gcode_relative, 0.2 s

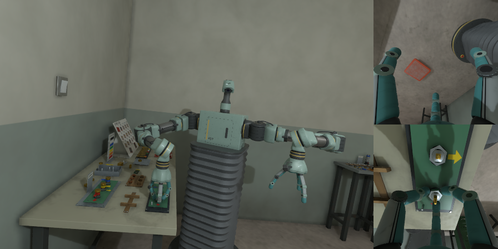R 522 -116 30, 0 0 -100, -5 100 0, 29, tips 0 -22 146, 19 10 146, -19 13 146. L 301 423 150, 0 0 -100, 7 -100 0, 142, tips 0 82 147, 71 -41 147, -71 -41 147. Base. Camera 1314 357 488, -90 -42 -11, -44 89 11

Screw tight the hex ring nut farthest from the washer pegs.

T1 G91 G1 X-0.7 Y0.1 Z11.2 A0.0 B0.0 C0.0 S31.9
T1 M100 (thumb) 0.0 -1.6 1.0
T1 M100 (index) 1.3 0.9 0.6
T1 M100 (middle) -1.3 -0.1 0.6
